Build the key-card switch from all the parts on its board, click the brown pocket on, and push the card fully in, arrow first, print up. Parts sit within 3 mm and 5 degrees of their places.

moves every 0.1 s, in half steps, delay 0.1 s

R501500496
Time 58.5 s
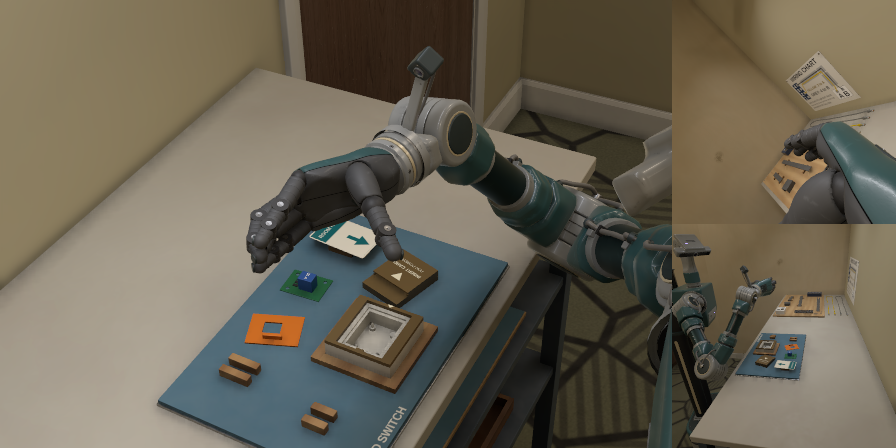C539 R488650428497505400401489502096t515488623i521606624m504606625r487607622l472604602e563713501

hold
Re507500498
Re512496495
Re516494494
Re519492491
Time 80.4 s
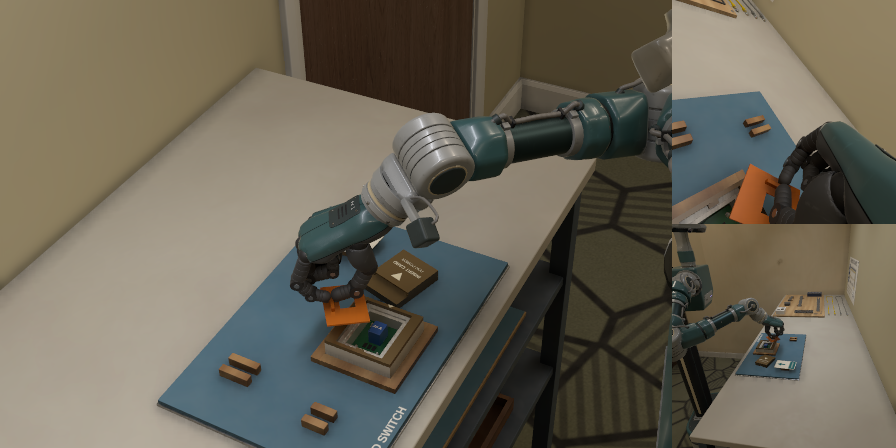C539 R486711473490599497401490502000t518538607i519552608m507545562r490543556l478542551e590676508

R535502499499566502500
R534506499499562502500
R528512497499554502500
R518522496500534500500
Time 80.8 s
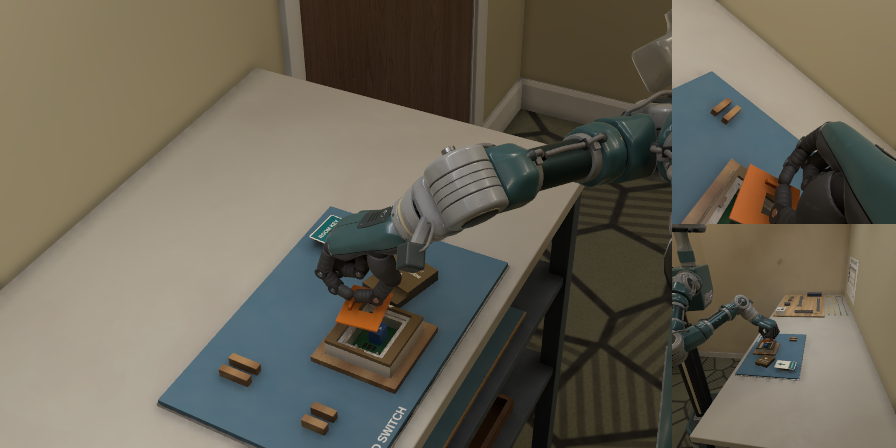C539 R493711473487599500412489546000t518538607i519552608m507545562r490543556l478542551e590683505

R509528496501514498500
R502520499
hold
hold
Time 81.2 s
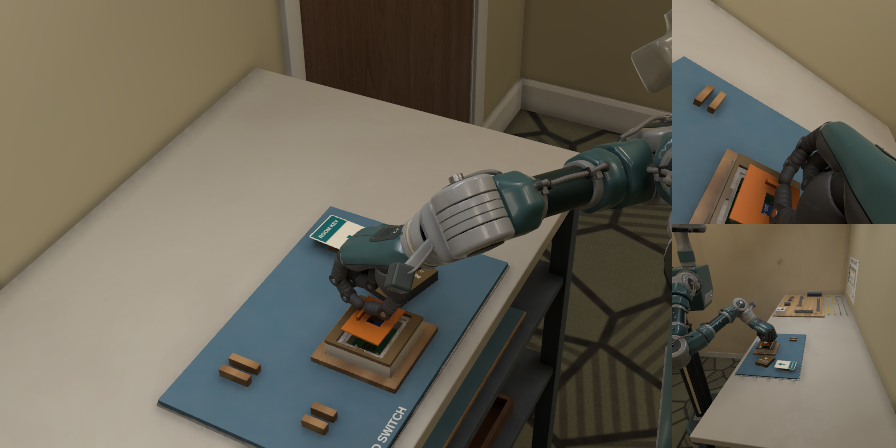C539 R495716473487599502420489559000t518538607i519552608m507545562r490543556l478542551e589688502

hold
R501504496498498499500
R503508495496496499500
R503510497
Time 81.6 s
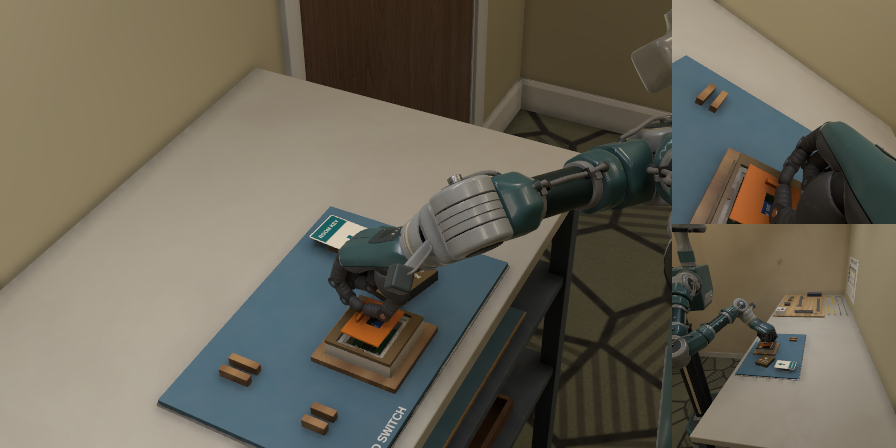C539 R495716473488599501420490559000t518538607i519552608m507545562r490543556l478542551e589688502

R501508496
R501506498
R501504498
R501504498
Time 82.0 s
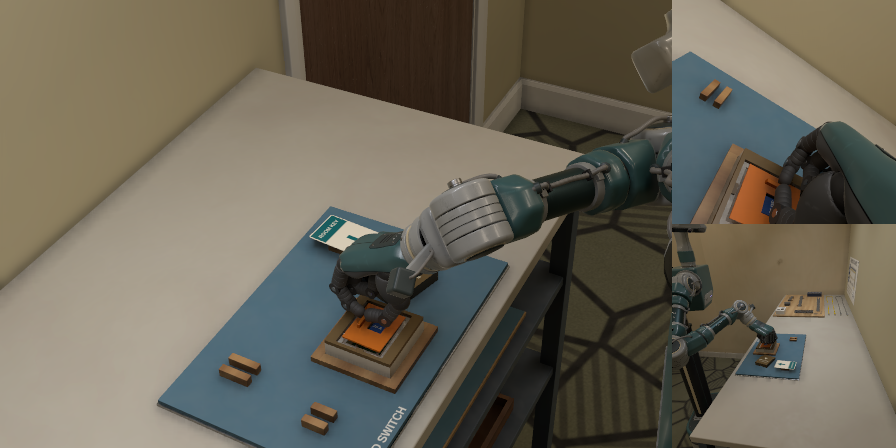C539 R496718472488599500419490558000t518538607i519552608m507545562r490543556l478542551e590688502

R499504496
hold
R501502496
hold
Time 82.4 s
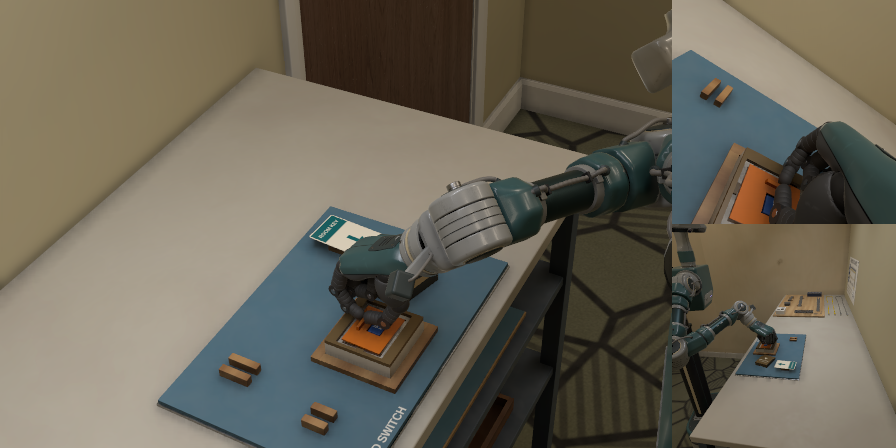C539 R495719472488599500419490558000t518538607i519552608m507545562r490543556l478542551e590689502

R504500499
R502500499503500497500
R501502496506500493500
hold
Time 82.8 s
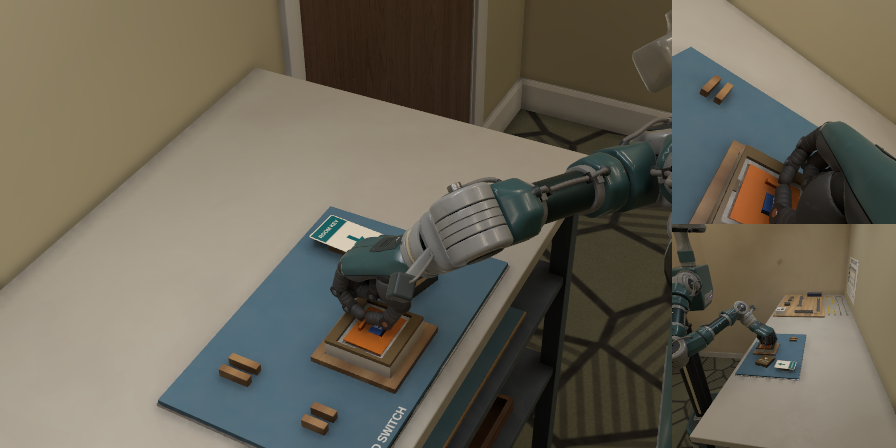C539 R496719472490599501419491558000t518538607i519552608m507545562r490543556l478542551e591689502

hold
hold
Rt502515491i503486489
R501496498t501505498i501495497
Rt500499500i500501500
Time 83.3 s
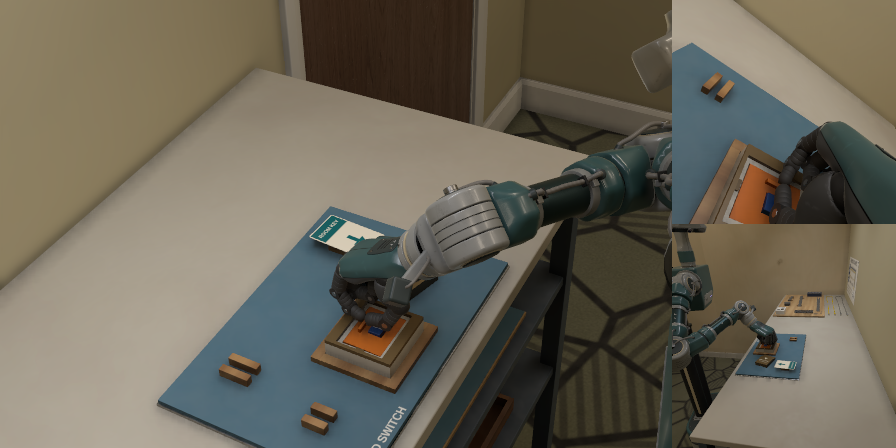C539 R496720472491600503419491558000t518538607i519552608m507545562r490543556l478542551e589690502

R501494498t500498500
R503490497t500497500i500503500
R501482496t500495500i499507500m500499502r500499502l500499501
R501476498t500493501i499510500m500499506r500498504l501498503
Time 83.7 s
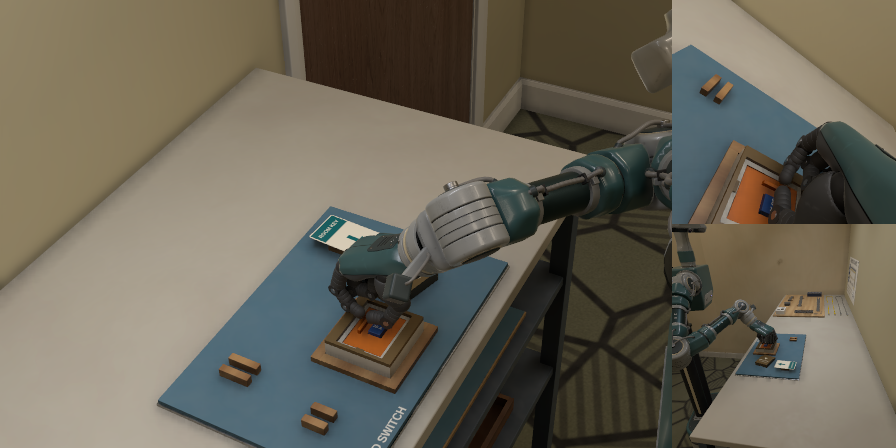C539 R496718472491600503419491558000t518536607i519554608m507545562r490543556l478542551e589689502

R501472498t500496500r500499503l501498506
R503472503i499504500m500500506r500499506l500500504
R505474503m500500506l500499502
R504484501m500500505r500499505l500500502
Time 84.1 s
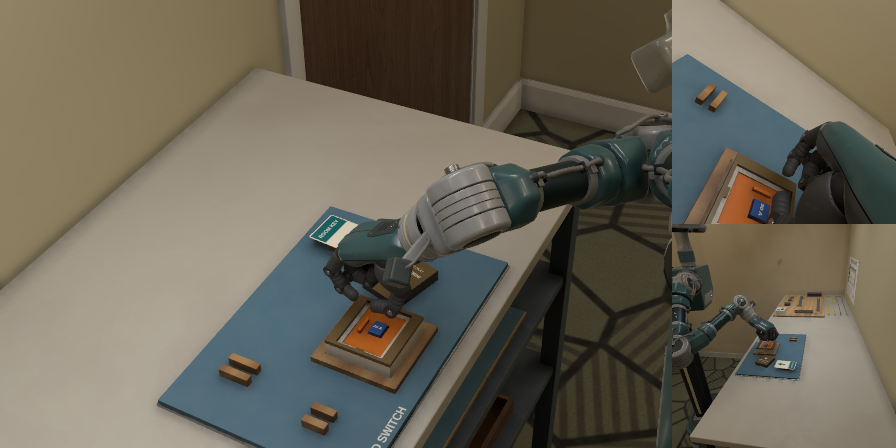C539 R496713473491600503419491558007t518531607i518563608m507544569r490541562l478540556e587688503

Rr500500502
R501498498r500500502
Rm499500501l500500501
hold
Rt500497504i499504505m500500501
Rt500486514i497517515
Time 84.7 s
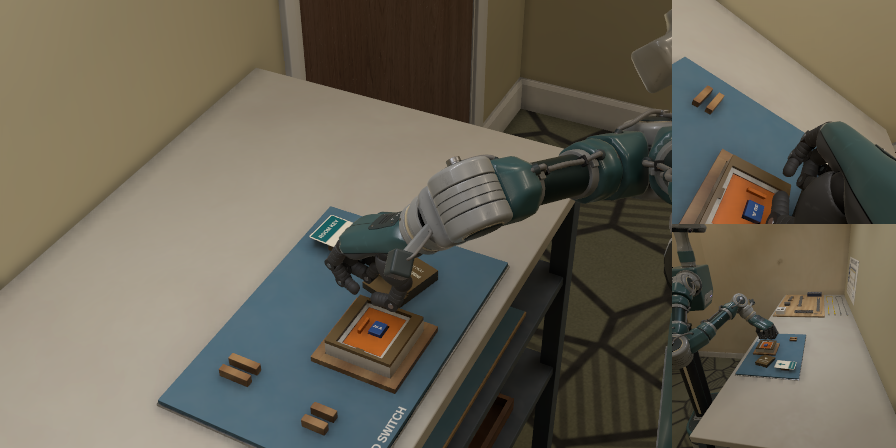C539 R496711473491600503419491558007t518531607i518563608m506543574r490540566l478540558e587687503

Rt501471518i497532516l501500501
Rt499466512i499536508
Rt499472503
Rt497485498l500499501
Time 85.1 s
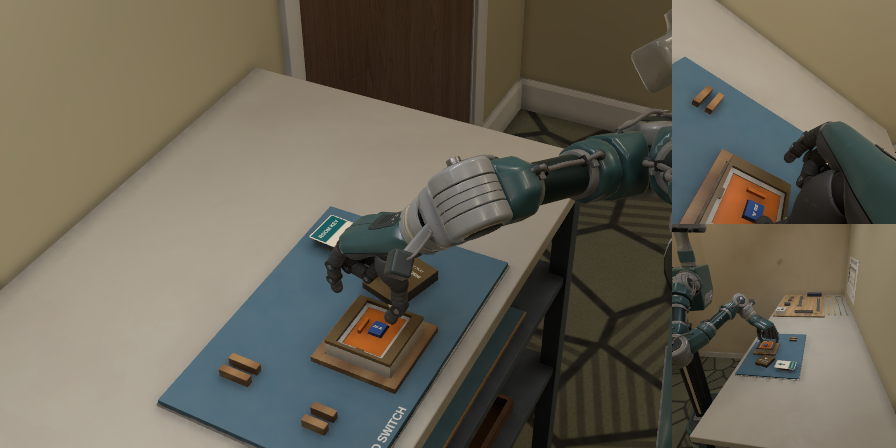C539 R496711473491600503419491558050t518504625i514595626m506543574r490540566l479540559e587687503

Rt498493498
Ri500501500
hold
R502498499t500509502i500492502
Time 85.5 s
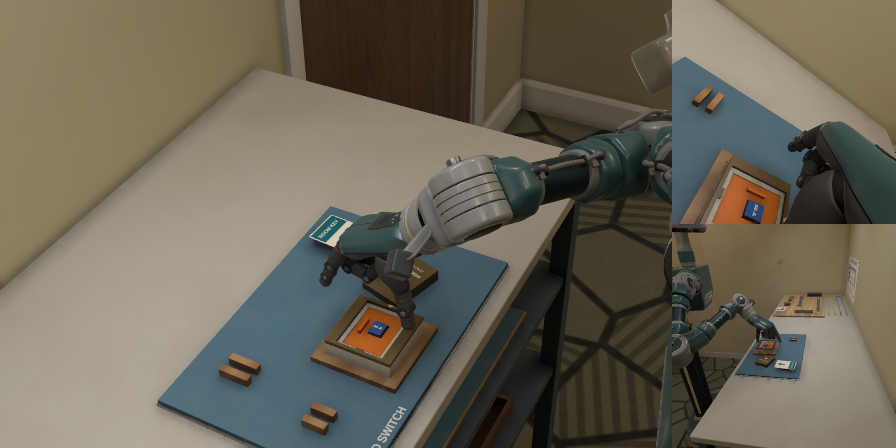C539 R496711473491600503419491558071t515489623i515605624m506543574r490540566l479539560e587687503

R506498508498502499500t500511502i500488502
R515494523496506499500i500489501
R528492543492510500500t500505500
R537490556489512501500t500503500i500499498
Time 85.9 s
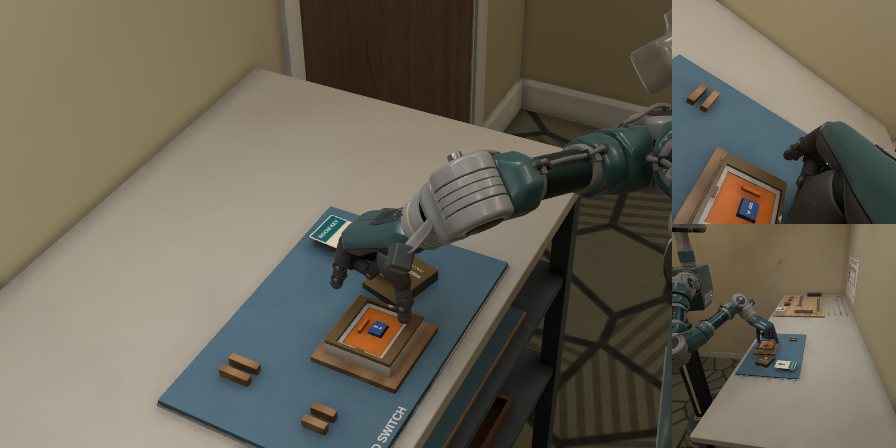C539 R498711476492600501420492559055t515498625i515592627m506543574r490540566l479539560e590684504

R535492555491510502500t500503500i500501499
R529496547491508502500t500504500i500499500l500500499e559418510
R524500542491508502500t499500500i499500500e553464494
R527506545491510502500t500504500i500495500m500500499
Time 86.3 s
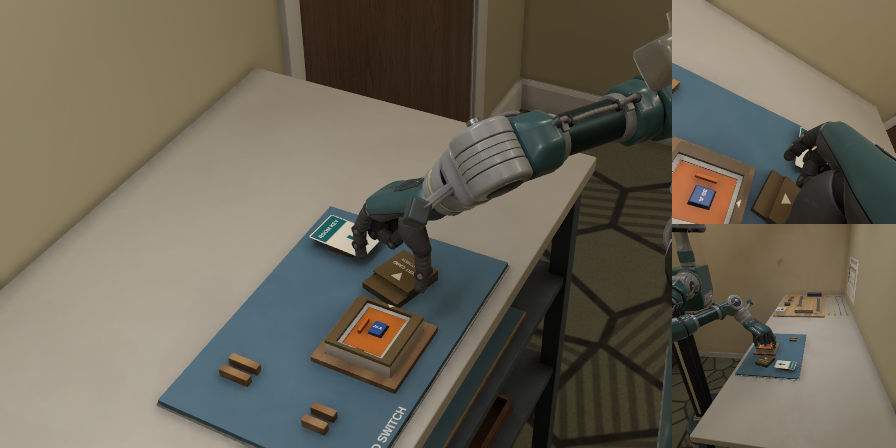C539 R505710487490599495425496566050t515502625i515591626m506543574r490540566l479539560e604667509

R533512553491512502500t500499500i500501500m499500500
R530512550493512502500
R522508533496508501500
R510502515
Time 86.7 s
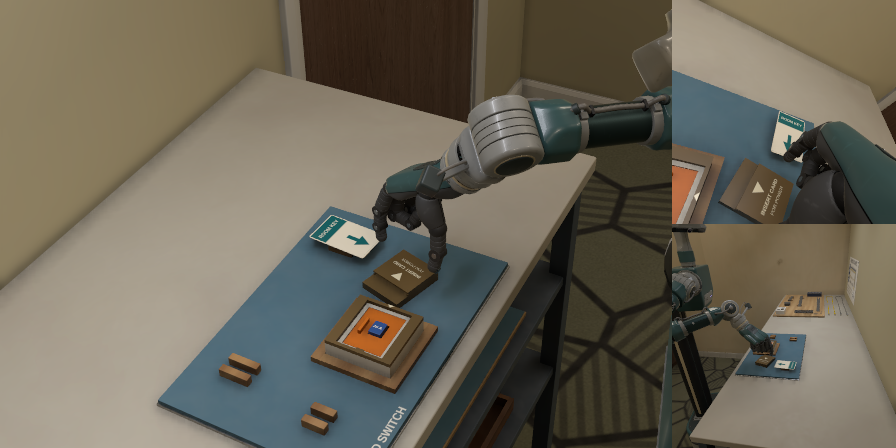C539 R510712497488599489430500571049t515503625i515591626m506543574r490540566l478539559e615674502

Rm501500500
hold
hold
hold
R496508493
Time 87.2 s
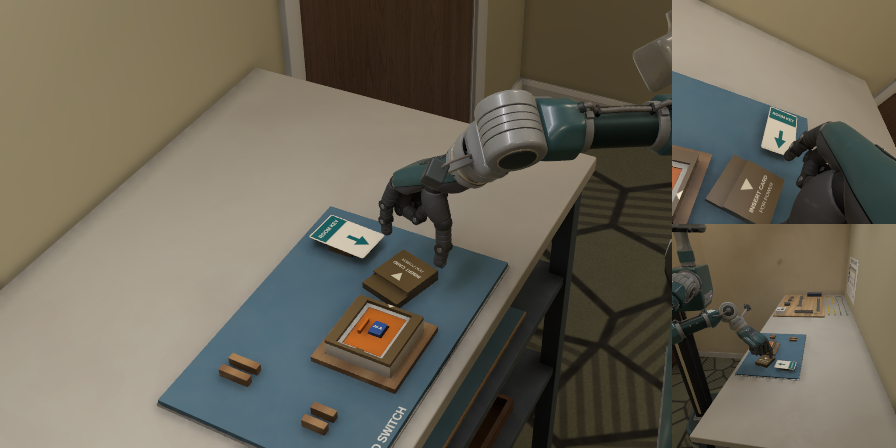C539 R512712500488599489431500572050t515502625i515591626m506544574r490540566l478539559e616675501

R492516490
R487526486500502500500
R486534484e485494508
R488532484499500502500e493498504
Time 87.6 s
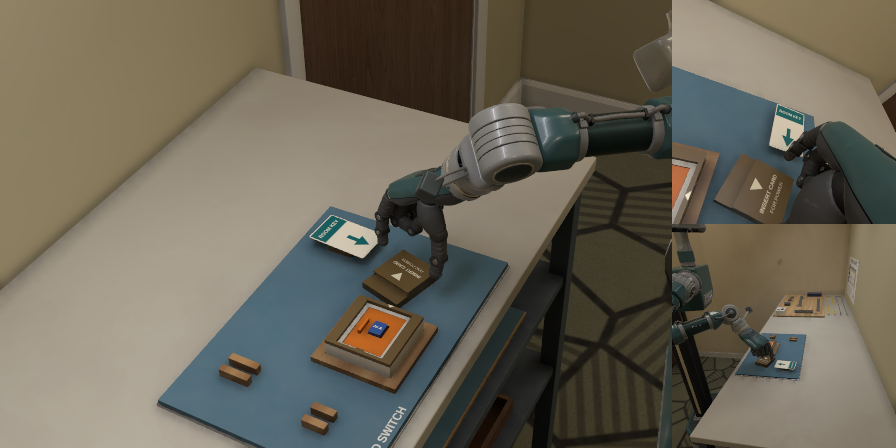C539 R510717498488599489431500573050t515502625i515591626m506544574r490540566l478539559e615675502

R492526490
R496516493
R497510495
R499504496
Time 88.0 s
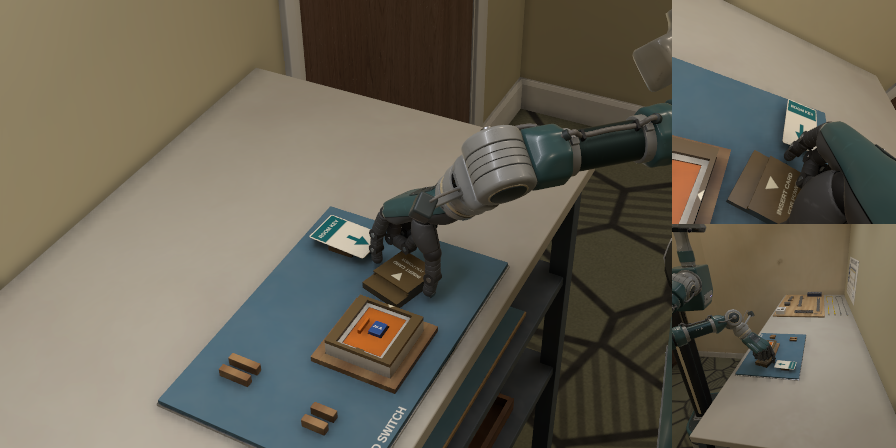C539 R508722496488599488431500573050t515502625i515591626m506544574r490540566l478539559e613675503

hold
hold
Rt500504500i500496500
Rt500510500i500491500
Rt500511500i500490500
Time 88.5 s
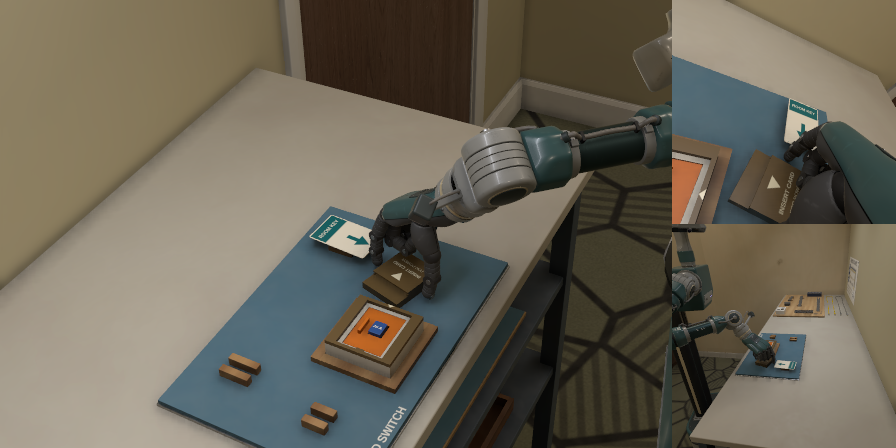C539 R508722496488599488431500573047t515504625i515589626m506544574r490540566l478539559e613675502

Rt500510500i500490500
Rt500501500i500499500
Rt501508499i501491499m500500498r500500498l501501499
Rt501517498i502483498m500500497r500500497l501500497
Rt501520497i502480497m500500497l501501497
Rt501523496i502478496m500500497r500500497
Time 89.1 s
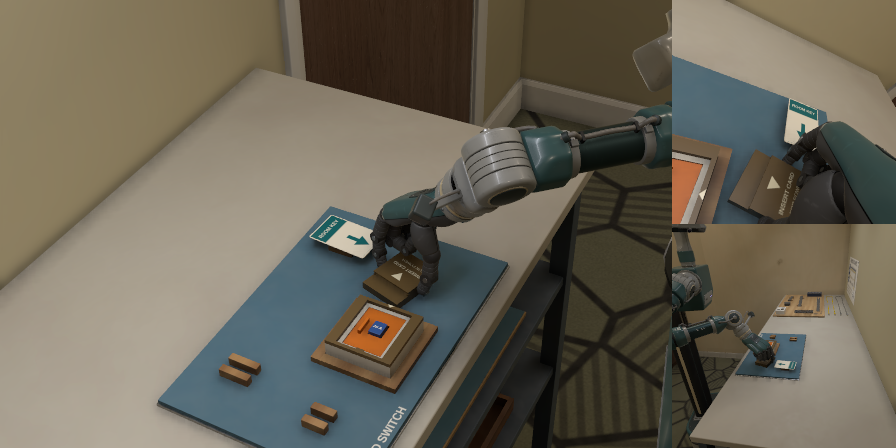C539 R508722496488599488431500573036t515511624i515582626m507544573r490540564l479539558e613675502

Rt501523496i501477496m500500497r500500497l500500498
Rm500500497l500500498
Rm500500497r500500497l500500498
hold
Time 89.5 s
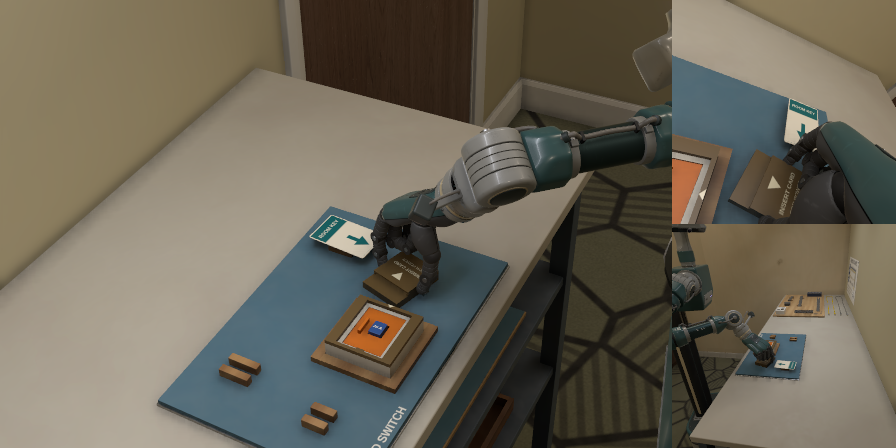C539 R508722496488599488431500573035t515512624i514581625m507544568r490540560l479540555e613675502

Rm500500497r500501497l500501498
hold
Rm500500497l500501498
Rm500501498r499501499
R501490498
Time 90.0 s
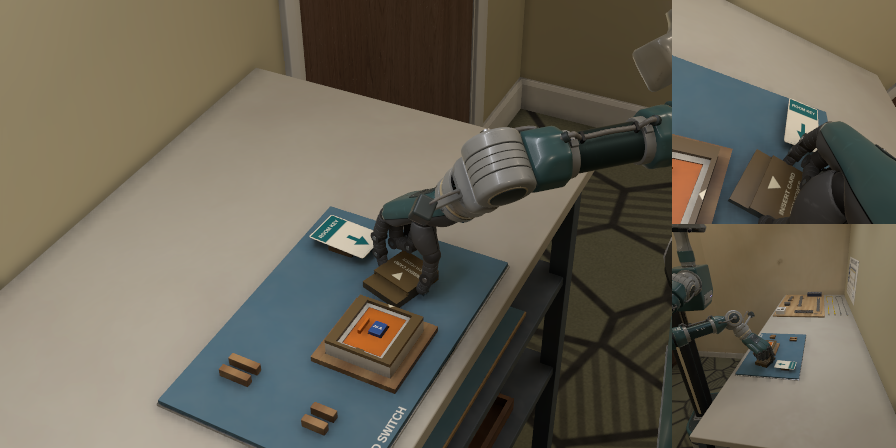C539 R508722496488599488431500573035t515512624i514581625m507544564r491541557l478541552e613675502

R501474498
R501446496500498500500m500501499r500501499l500501499
R500416494500494500500
R498414491501482498500
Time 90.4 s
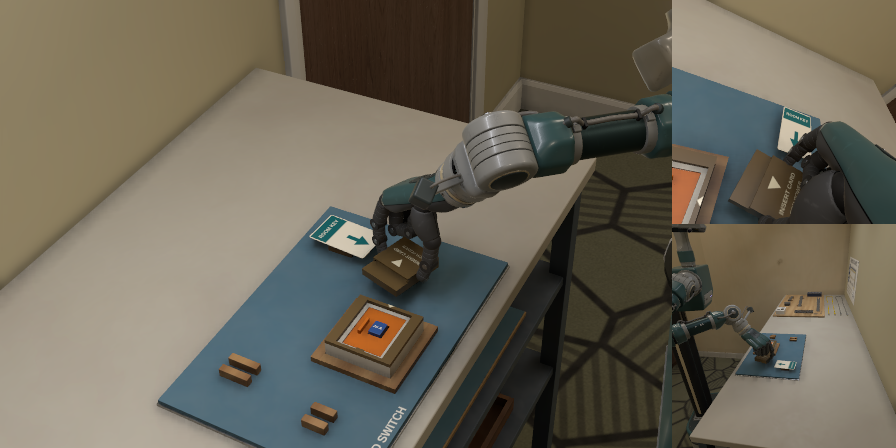C539 R508714496488598488431500572036t515512624i514581625m507545563r490542556l478542551e613673503

R497440487502468499500
R495466486502458501500
R495480486500454500500
R495484486500454500500
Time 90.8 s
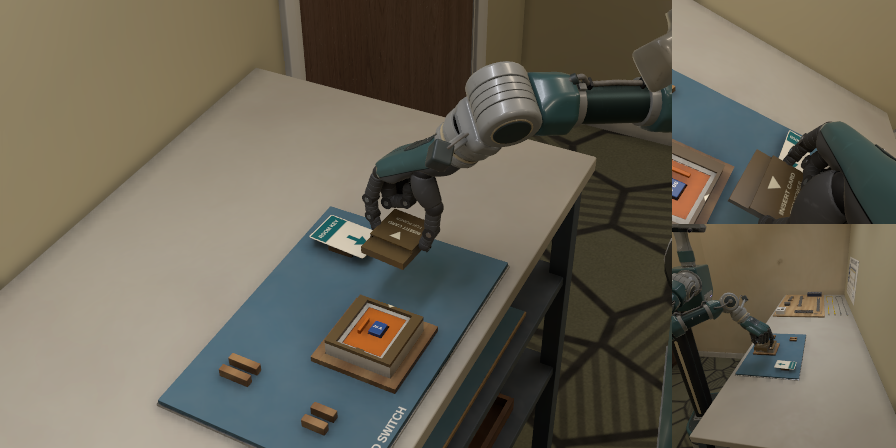C539 R507703494491599486416500554036t515512624i514581625m507545563r490543556l478542551e613670504

R496488484502454501500e502492501
R494490484501454502500t500523496i503477496r500501500
R494492484501454502500
R496494484500454500500
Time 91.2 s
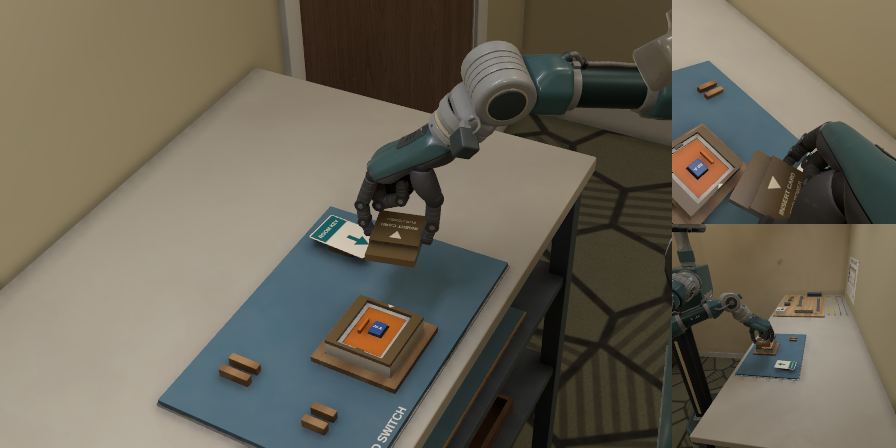C539 R506701491495599485403499523036t515512624i514581625m507545563r490543556l478542551e613669505

R496494484500454500500
R495494486501456502500
R496496484501456502500
R496496484500454500500
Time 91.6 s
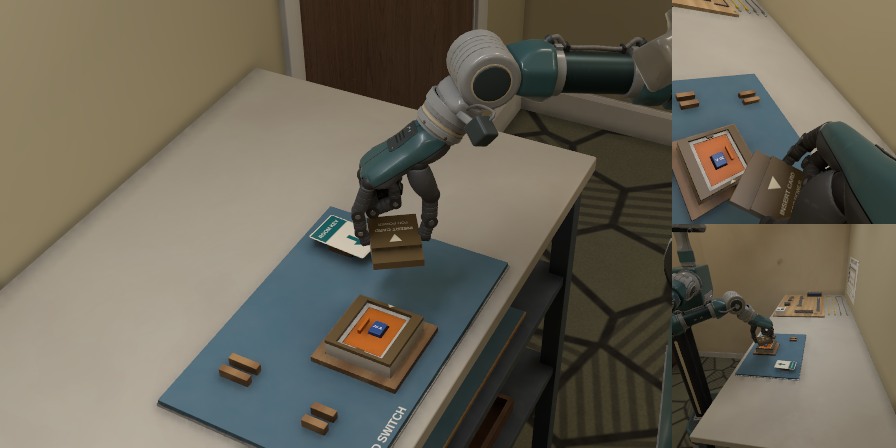C539 R506700489500599485400498490036t514512624i515581625m507545563r490543556l478542551e611665507

R496496484500454500500
R496496484500454500500
R496498482499454502500
R496498482499454502500
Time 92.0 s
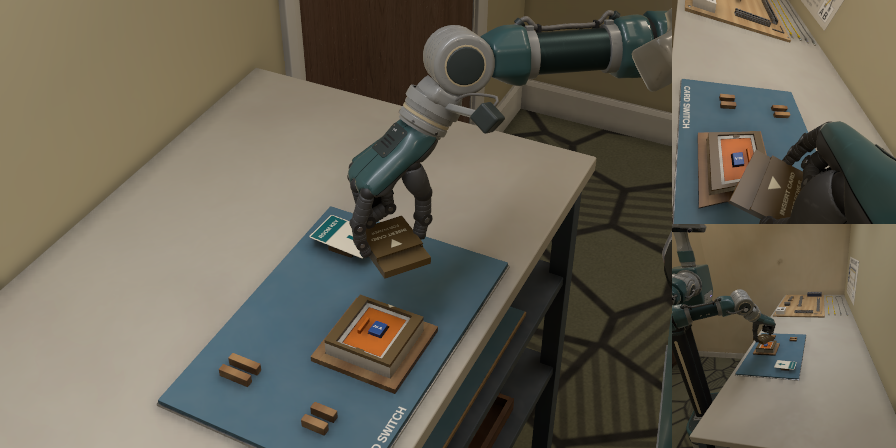C539 R505699486505599485409499458036t514512624i515581625m507545563r490543556l478542551e605654510

R496498484501456502500e452398508
R496498484501456502500e449422503
R496500482499454502500e444448501
R495498482498454501500
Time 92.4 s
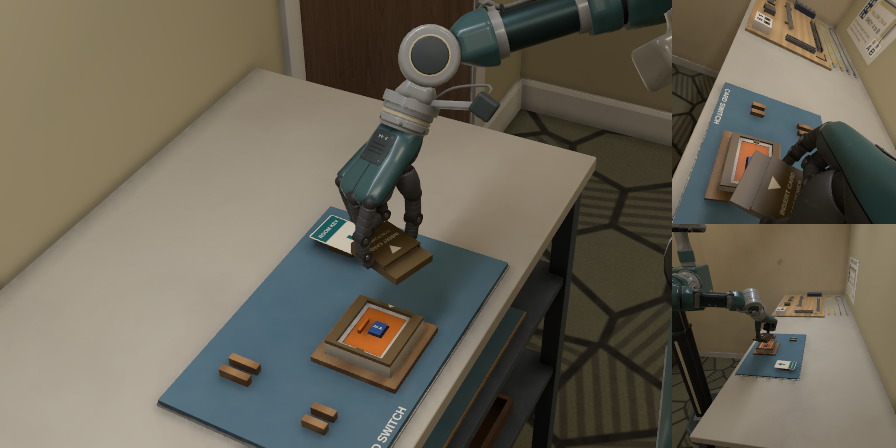C539 R504699483508599488427498431036t514512624i515581625m507545563r490543556l478542551e595634512

R495498482498454501500
R496498482499454502500
R498498483499454502500
R498498483499456502500t502523497
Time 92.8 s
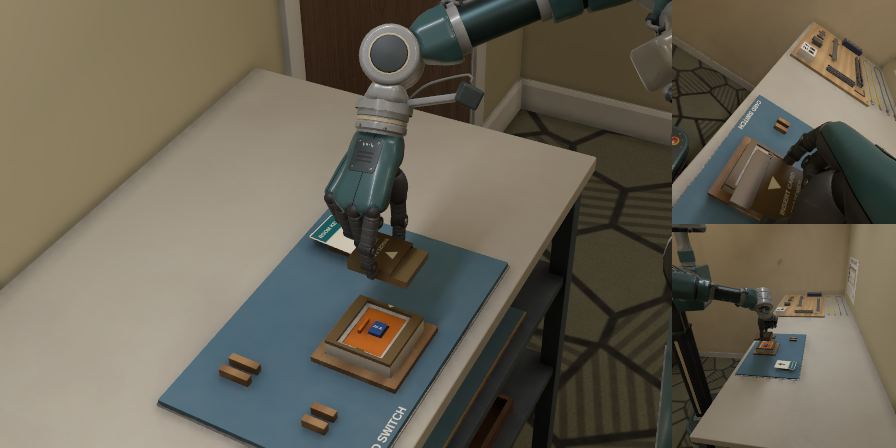C539 R503699480511599491454497411036t514512624i515581625m507545563r490543556l478542551e583626512

R498500485499456502500
R498500485500454500500
R496500484500454500500
R496500484500456500500
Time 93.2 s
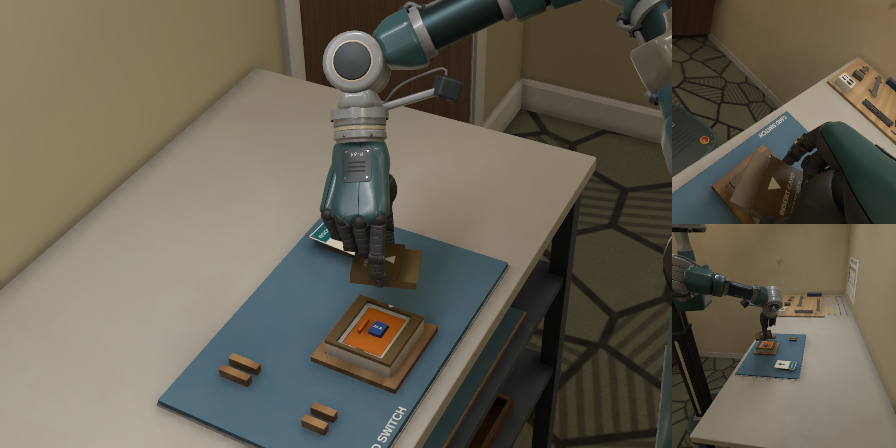C539 R502699478513599494485496401036t514512624i515581625m507545563r490543556l478542551e572623511

R498500483499456502500
R498500483499454502500
R498500485500454500500
R496502484500456500500
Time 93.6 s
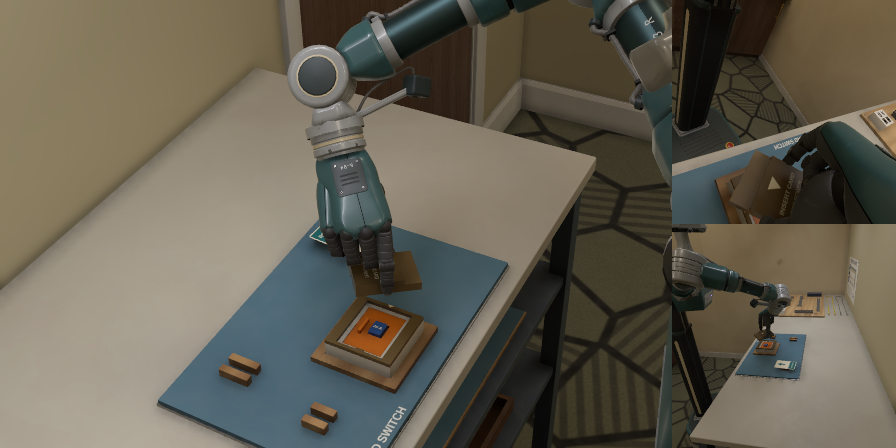C539 R501699475513599498518496402036t514512624i515581625m507545563r490543556l478542551e561621508

R496502482498456499500
R498502483498456499500t503523496i502478496
R498502485500454500500
R498504485499454502500
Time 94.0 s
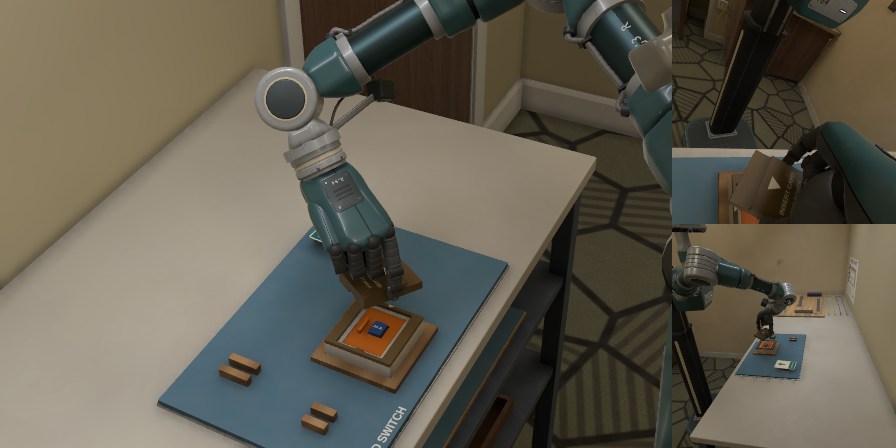C539 R500700472513599501548495413036t515512624i515581625m507545563r490543556l478542551e551620505

R498504485500456500500
R498506485500456500500
R496508484500456500500e459498476
R498520483498458499500e461502477
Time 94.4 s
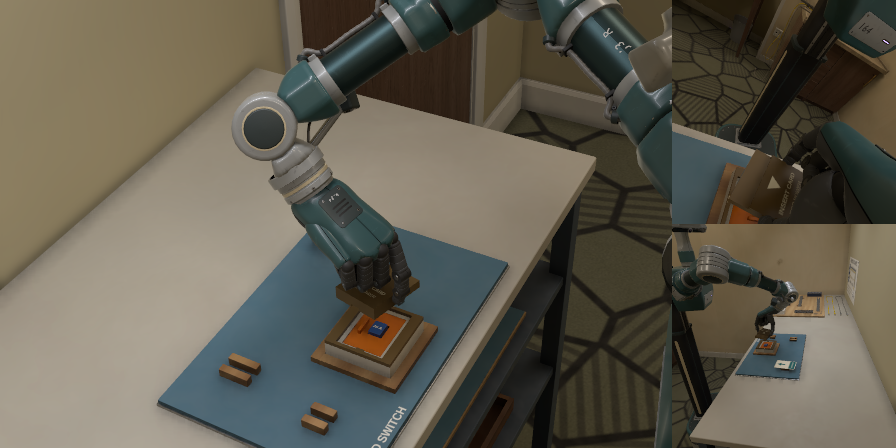C539 R499701470512599505574494433036t516512624i515581625m507545563r490543556l478542551e542620500

R499536487498466499500e462510479
R500546492500478500500e467512483
R499542496e474502483
R501528496e481500487
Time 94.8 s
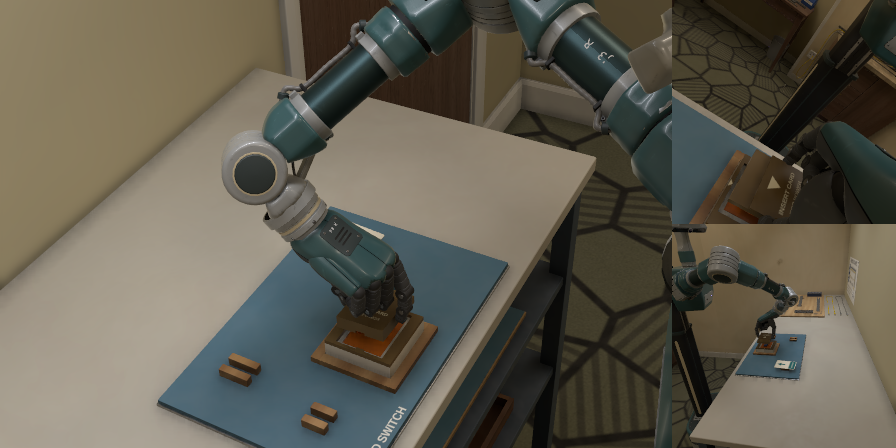C539 R498709468511599507587494451036t516512624i515581625m507545563r490543556l478542551e535621496

R503512497500500500500e491500494
hold
hold
hold
R498500499499500502500
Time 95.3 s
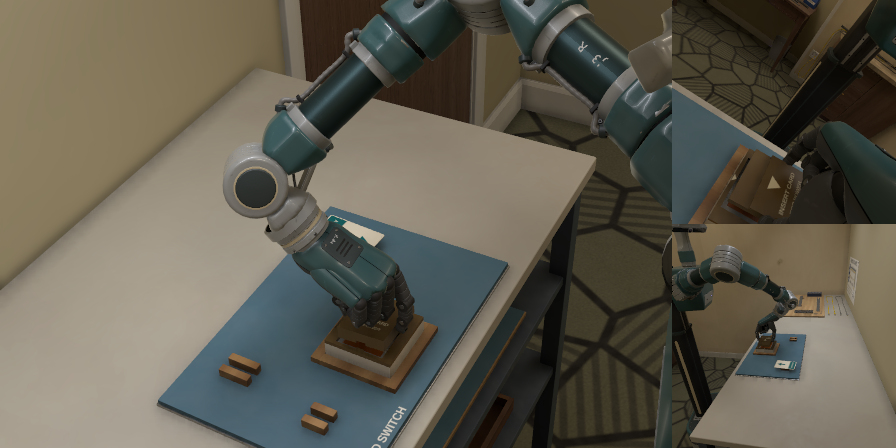C539 R499712468511599507587494451036t516512624i515581625m507545563r490543556l478542551e532621494

R498500501497500503500t500523496
R498502501
R500504500e497500497
R501506498e493498494
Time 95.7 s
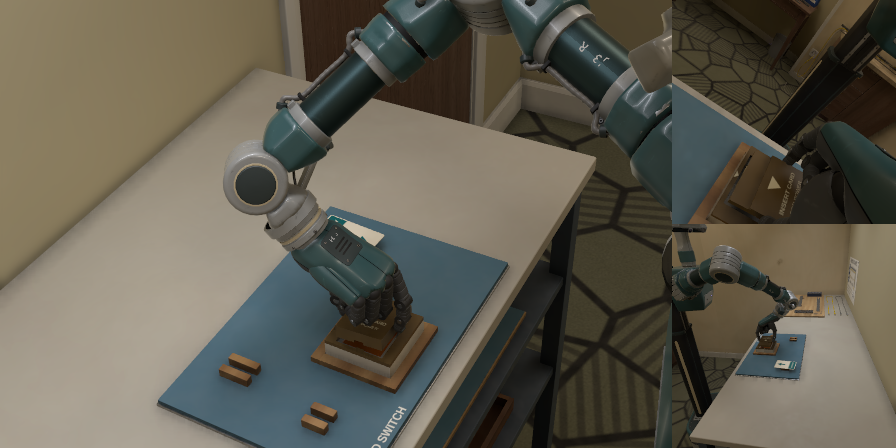C539 R498712468510599505587494451036t515512624i515581625m507545563r490543556l478542551e533621495

R501506498e493498494
R500504500
R499502502502500501500
R501504498510500503500
